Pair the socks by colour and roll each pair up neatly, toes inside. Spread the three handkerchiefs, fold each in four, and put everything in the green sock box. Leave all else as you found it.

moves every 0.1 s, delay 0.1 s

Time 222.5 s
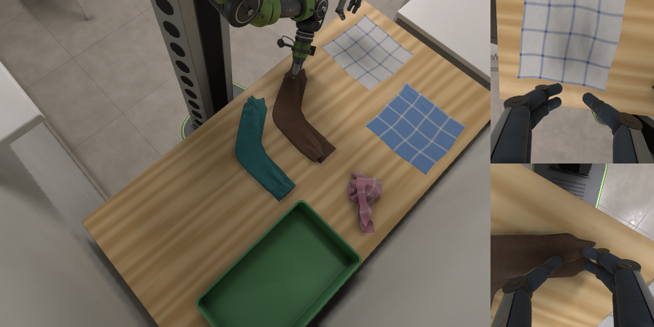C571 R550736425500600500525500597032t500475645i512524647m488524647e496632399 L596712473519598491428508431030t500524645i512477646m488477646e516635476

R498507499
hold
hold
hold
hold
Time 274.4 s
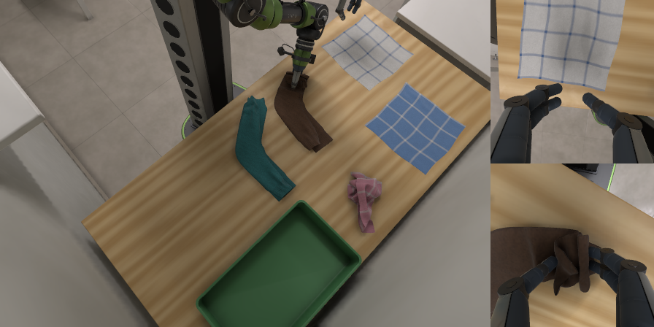C571 R550738419499600496527504596039t500471646i512528646m488528647e497632398 L597712472519598491428507431030t500524645i512477646m488477646e516635476

R497498494509501497500t500505500i500495500m500495500
R498497495512500497500t500501500i500499500m500499500
R497496495514500496500t500507498i500495499m500495499
R498496495516500495500t500502500i500498500m500497500
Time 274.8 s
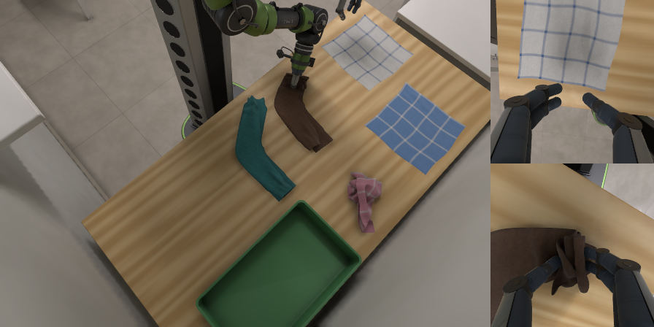C571 R550738417501600505528495596031t500476646i512523646m488524647e492634394 L597712472519598491428507431030t500524645i512477646m488477646e516635476

R497496496516500495500t500506498i500496499m500495499
R498496496516500495500t500499501i500500501m500499501
R498497497516500495500
R498497497516500495500m500501500
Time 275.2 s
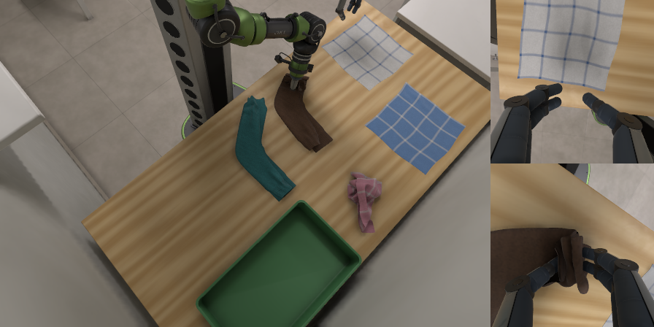C571 R549736416507597523527476593023t500480644i512520646m488520646e483636387 L596712472519598491428508431030t500524645i512477646m488477646e516635476

R499497497516500495500
R499496497516500495500
R498497497516500495500
R498497497516500495500
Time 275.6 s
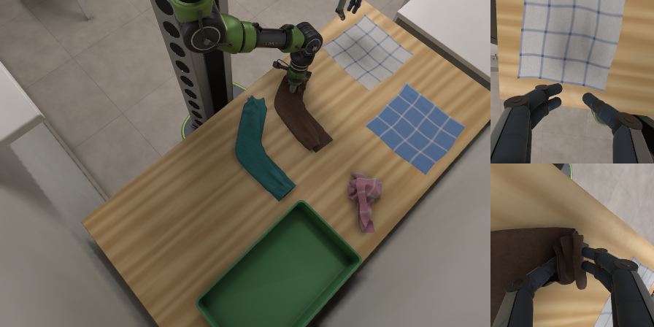C571 R549735416512590541525457587026t500478646i512522647m488521646e475636383 L596712472519598491428508431030t500524645i512477646m488477646e516635476

R498497497516500495500
R498498496516500496500
R498498497516500496500
R499498497515500496500
